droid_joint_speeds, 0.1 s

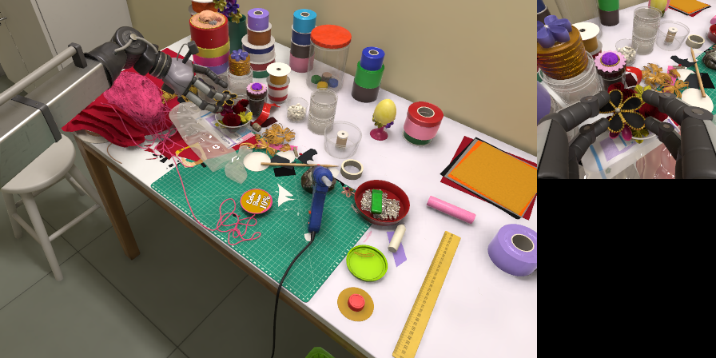R joints 29 138 138 -49 -64 155, 726 -562 94, 6 -80 -59, -99 -11 5, 36, tips 18 -26 147, 18 26 147, -18 29 147, -18 -29 147. Torso joints 660. Camera -143 -591 729, 67 -8 -74, -9 -100 2

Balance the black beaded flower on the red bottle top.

[0.00, 0.000, 0.000, -0.05, 0.01, 0.02, 0.72, 0.000, 0.000, 0.000, 0.000, 0.000, 0.000, 0.000, -0.010, -0.002, 0.000, 0.013, -0.003, 0.100]
